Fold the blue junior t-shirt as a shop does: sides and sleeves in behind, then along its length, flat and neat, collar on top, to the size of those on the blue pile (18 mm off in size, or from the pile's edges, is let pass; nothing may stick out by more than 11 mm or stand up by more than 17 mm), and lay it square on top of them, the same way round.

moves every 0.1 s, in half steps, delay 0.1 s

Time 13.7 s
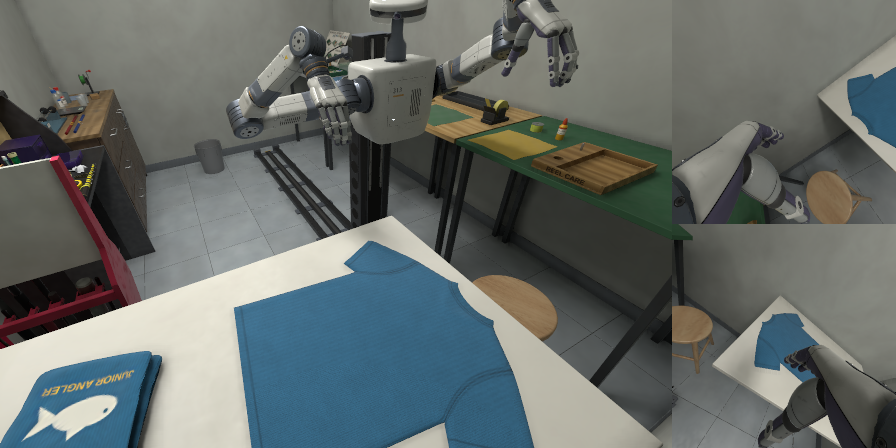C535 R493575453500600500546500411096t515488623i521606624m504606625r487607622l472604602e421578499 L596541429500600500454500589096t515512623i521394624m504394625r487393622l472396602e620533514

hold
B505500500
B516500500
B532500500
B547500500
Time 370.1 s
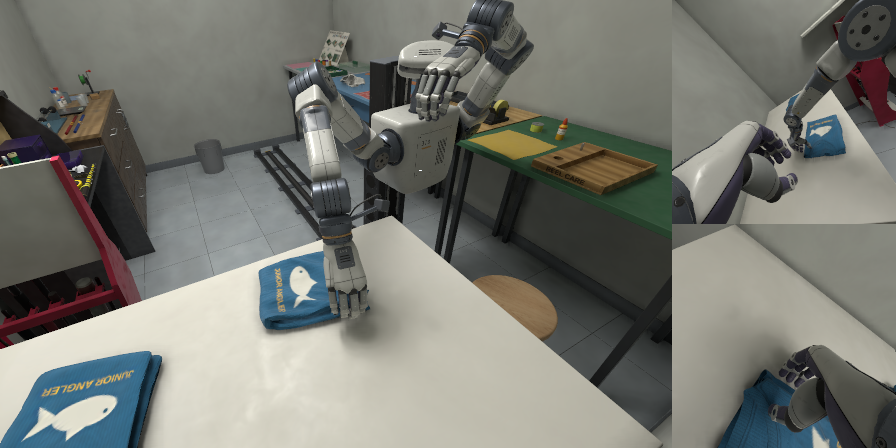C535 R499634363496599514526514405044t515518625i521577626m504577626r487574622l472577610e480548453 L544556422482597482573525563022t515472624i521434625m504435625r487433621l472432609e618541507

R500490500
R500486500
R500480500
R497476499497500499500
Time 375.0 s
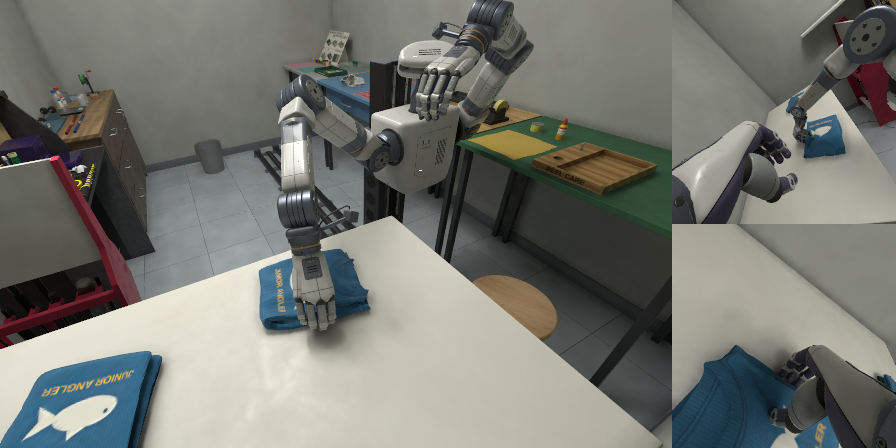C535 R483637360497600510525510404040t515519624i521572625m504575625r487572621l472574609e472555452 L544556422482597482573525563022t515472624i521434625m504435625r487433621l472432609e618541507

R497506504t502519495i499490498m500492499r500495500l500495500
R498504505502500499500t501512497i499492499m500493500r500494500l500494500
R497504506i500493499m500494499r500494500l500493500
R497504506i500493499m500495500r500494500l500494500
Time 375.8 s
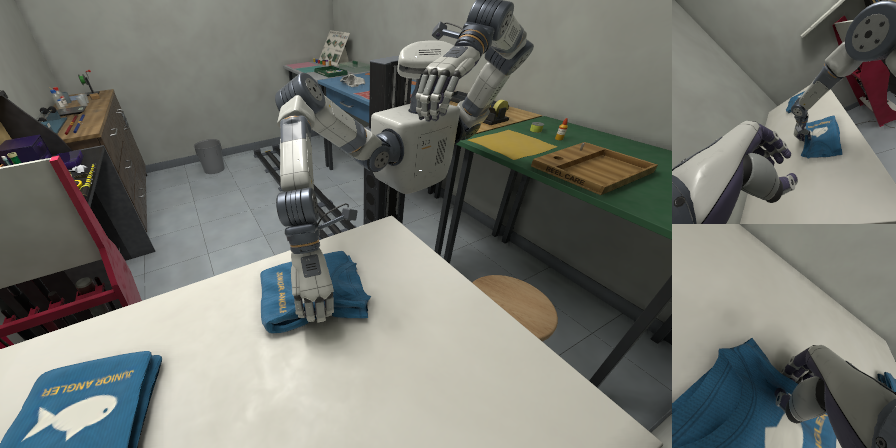C535 R483637361497599511525511404005t516541620i521560624m504562624r487561621l472563609e471554454 L544556422482597482573525563022t515472624i521434625m504435625r487433621l472432609e618541507

R498504508l500498500
R498504505503500501500t501512496i499489497m500495499r500498500
R498504505t501513495r500498500l501498500
Ri499488496m500495498r500498500
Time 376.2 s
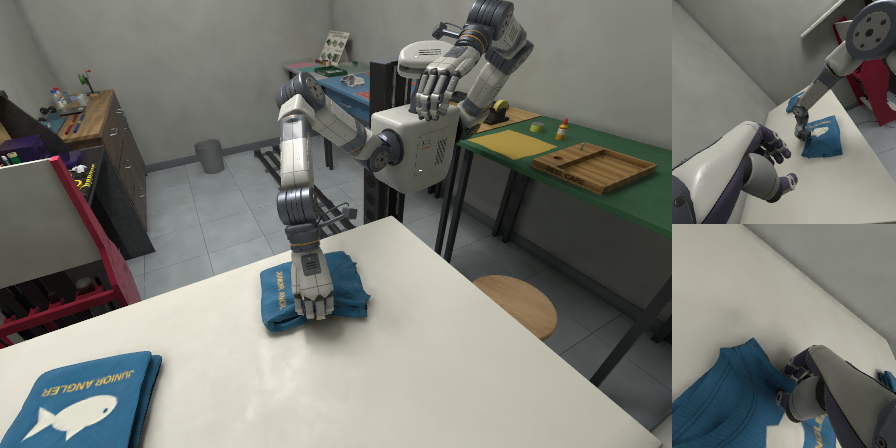C535 R482637363497599512525512404003t516542621i521560624m504560624r487558621l472560609e472553454 L544556422482597482573525563022t515472624i521434625m504435625r487433621l472432609e618541507

Rt501512495i500488496m500494498r500497500l500497500
Rt501509497i500490497m500495499l500498500
Rt501513495i500488496m501494498
Rt501515494i500487496r500498500l500499500
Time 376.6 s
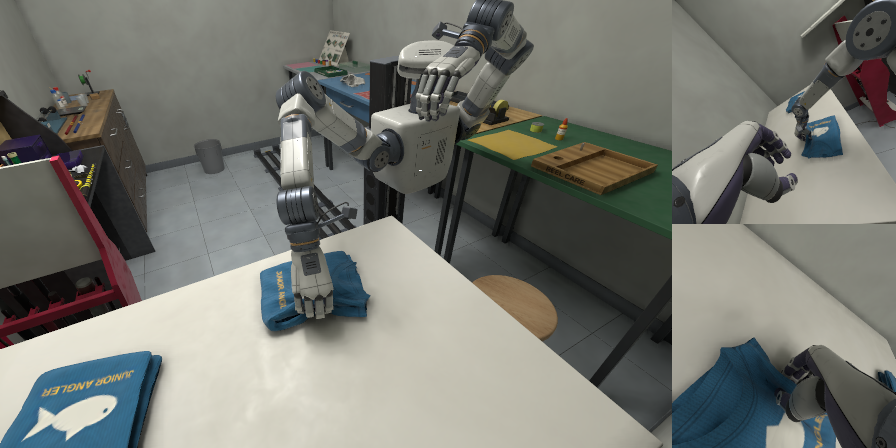C535 R482637363497599512525512404003t516542621i521559625m504559625r487556622l472557609e472553454 L544556422482597482573525563022t515472624i521434625m504435625r487433621l472432609e618541507

Rt501516494m500494498
Rl500499500
Rt501516493i499486495m500493497l500499500
Rt501517493i498485495r500497499l500498500
Rm501492497
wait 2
R498502501t502518492i500484494l500499500
R499498503503500501500
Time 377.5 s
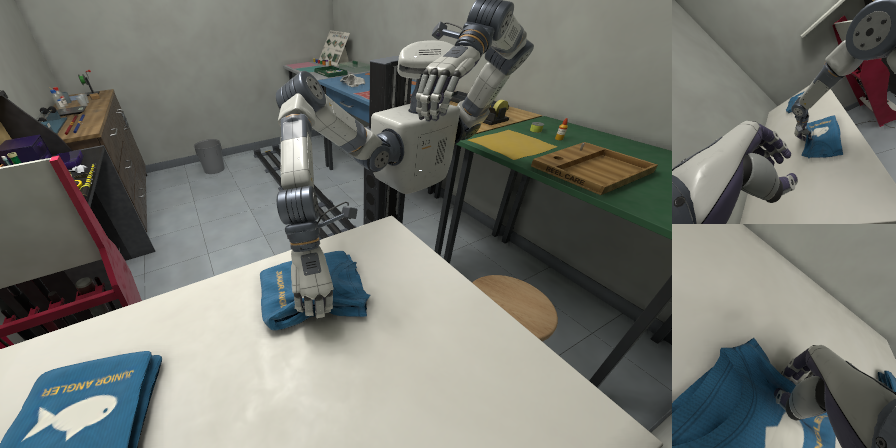C535 R482637363497599512525512404002t516542622i520559626m504558625r487554622l472554609e472553454 L544556422482597482573525563022t515472624i521434625m504435625r487433621l472432609e618541507

R499492503r501498500
R499488503504500500500m500492497
R499482503504500500500
R499480503t501519492
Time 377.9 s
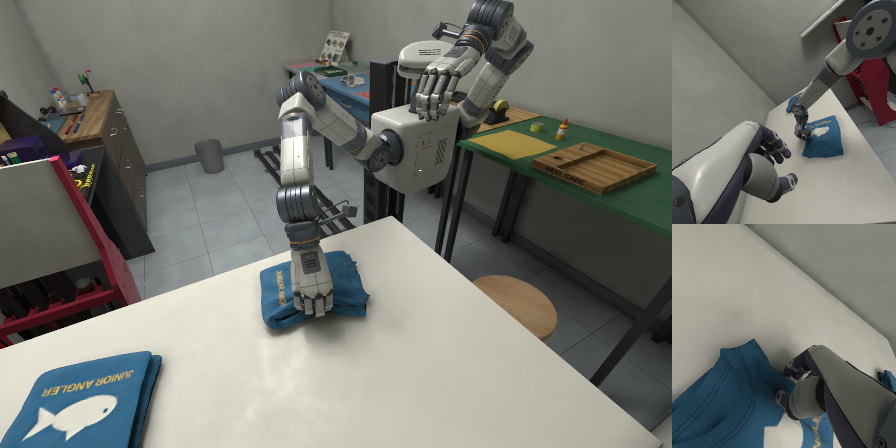C535 R482636363497599513525514404002t517541622i521559626m504558625r487553622l472554609e472553454 L544556422482597482573525563022t515472624i521434625m504435625r487433621l472432609e618541507

R499480503504500503500
R499480503504500503500
R499480503504500503500i499484494r500498499l500499500
R499482503504500500500
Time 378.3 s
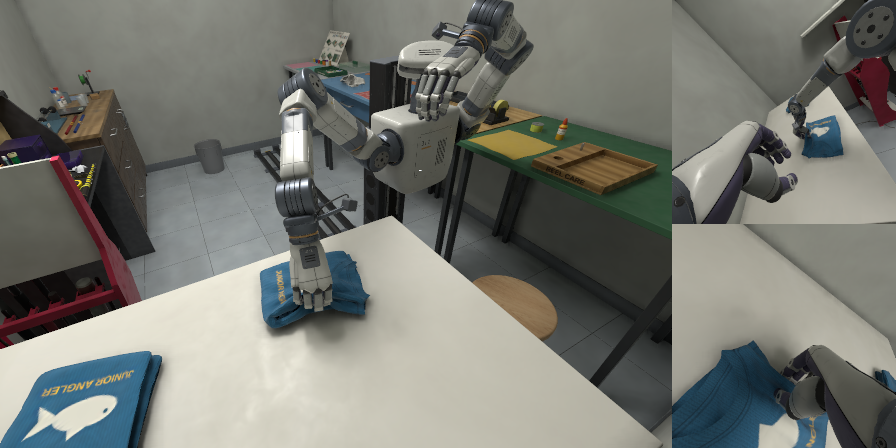C535 R482632364496599516525517405002t517541622i521559626m504557626r488553622l472554609e473551455 L544556422482597482573525563022t515472624i521434625m504435625r487433621l472432609e618541507

R498486501
R498488501503500501500
hold
hold
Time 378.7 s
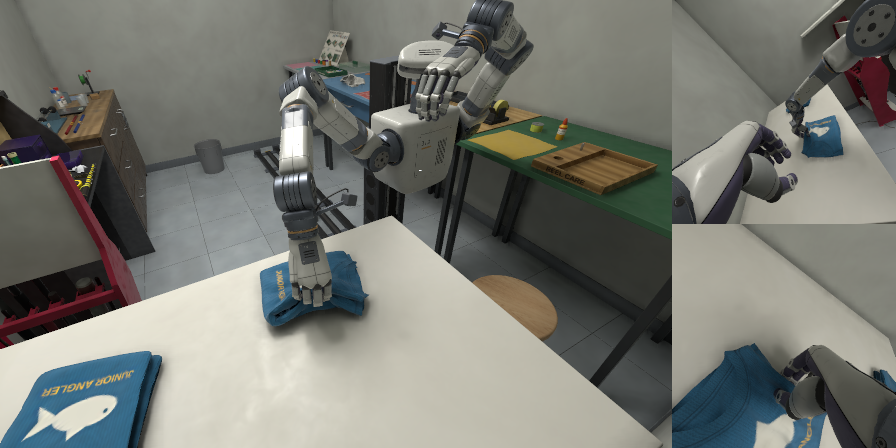C535 R482629364496598518525519405002t517541622i521559626m504557626r487552622l472553609e474551455 L544556422482597482573525563022t515472624i521434625m504435625r487433621l472432609e618541507

hold
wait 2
R500496504497500499500
R499490507492500498500
R497484511489500497500
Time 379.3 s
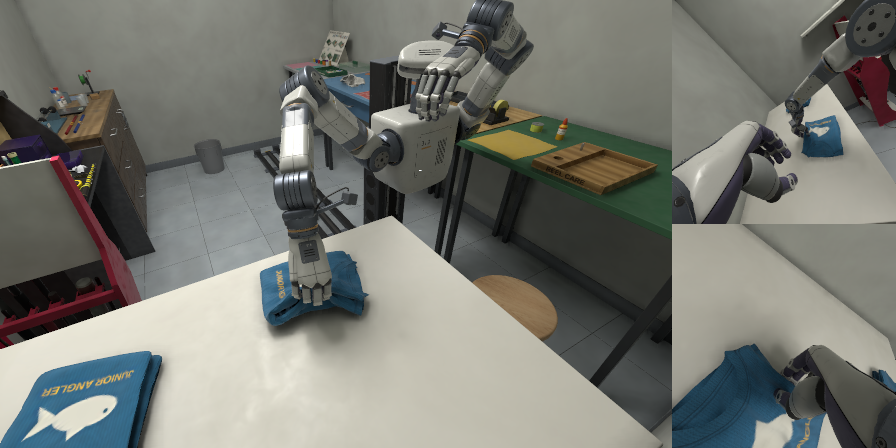C535 R482629364495598518525519405002t517541622i521559626m504557626r487552622l472553609e474550455 L544556422482597482573525563022t515472624i521434625m504435625r487433621l472432609e618541507

R496480514486500496500
R496478514486500496500
R495478516484500495500
R495480519482500496500
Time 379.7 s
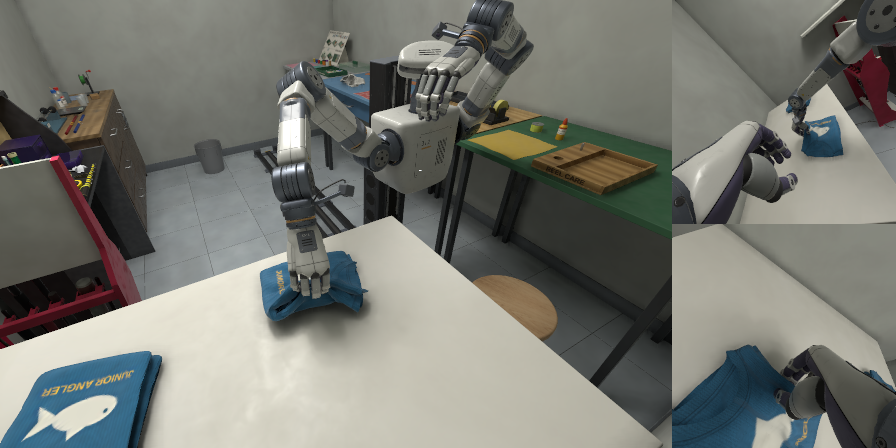C535 R481625366498599510525510404002t517541622i521559626m504557626r487552622l472553609e472548462 L544556422482597482573525563022t515472624i521434625m504435625r487433621l472432609e618541507

R495480524481500495500
R493482524481500495500
R492484527481500495500t501520492
R492486527482500496500
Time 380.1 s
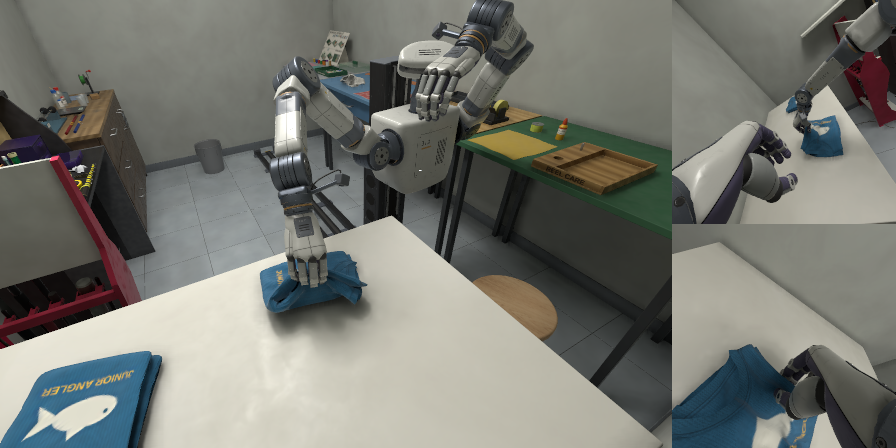C535 R480622370501600498525498403002t517541622i521559626m504557626r487552622l472553609e468547471 L544556422482597482573525563022t515472624i521434625m504435625r487433621l472432609e618541507

R493488529482500496500m501492496
R492490527484500495500t501520491i499483493m501491496r500498500
R492494527483500494500
R494496526484500495500
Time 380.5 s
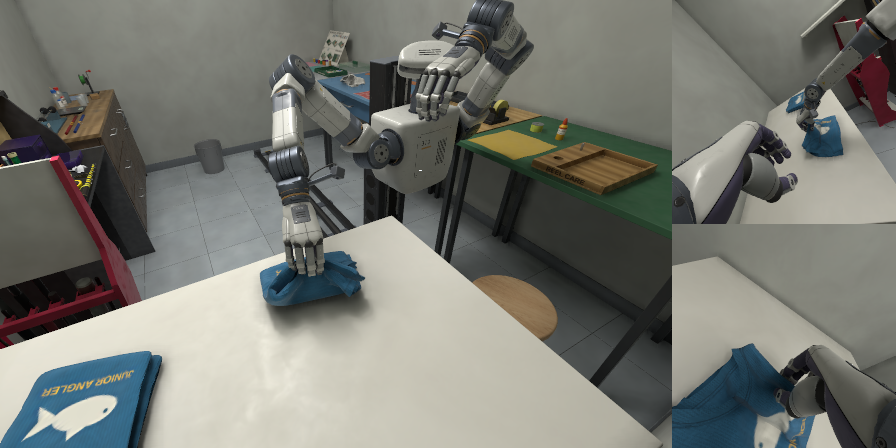C535 R479619375503599486525486404002t517542623i521559626m504558626r487552622l472553609e464548481 L544556422482597483573525563022t515472624i521434625m504435625r487433621l472432609e618541507

R493498524485500494500l500499500
R494498522487500498500
R495498516489500497500
R499500510
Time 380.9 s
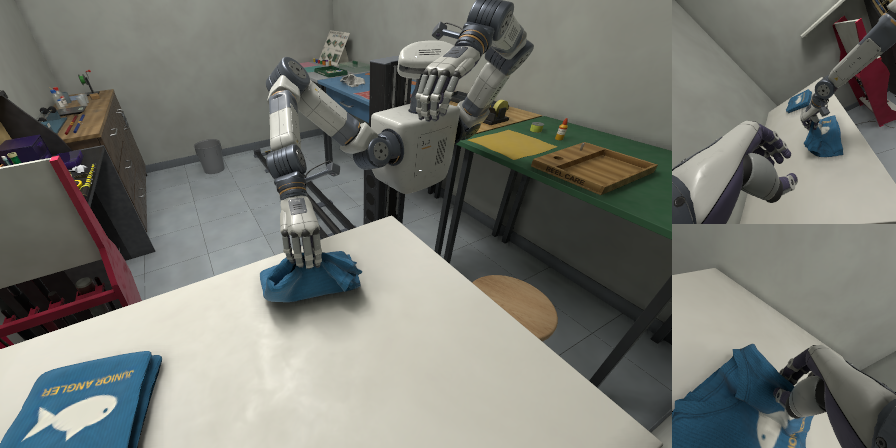C535 R478619379507597476524475406002t517542623i522559626m504558626r487552623l472552609e459550489 L544556422482597482573525563022t515472624i521434625m504435625r487433621l472432609e618541507

R500500504
hold
hold
hold
hold
